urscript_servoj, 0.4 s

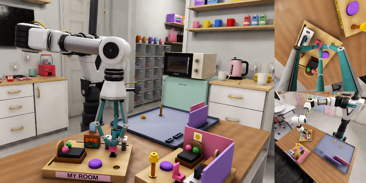R joints 101 55 -100 85 92 -85 84, 660 -415 80, 0 -1 -100, 58 -81 0, 3, tips 0 -10 200, 5 5 199, -5 5 199. Torso joints 266. Base. Camera 1124 -841 374, -64 74 -20, 75 66 3
servoj([1.7603, 0.9566, -1.7385, 1.4834, 1.6135, -1.4779, 1.4698])
rq_move(251)
set_thumb([0.000, -0.010, 0.200])
set_index([0.005, 0.005, 0.199])
set_middle([-0.005, 0.005, 0.199])
set_torso([0.266])
set_base([0.000, 0.000, 0.0000])

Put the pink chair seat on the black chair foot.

servoj([1.7538, 0.9568, -1.7390, 1.4828, 1.6102, -1.4714, 1.4693])
rq_move(255)
set_thumb([0.000, 0.000, 0.196])
set_index([-0.003, -0.002, 0.195])
set_middle([0.004, -0.002, 0.195])
set_base([0.000, 0.000, 0.0001])
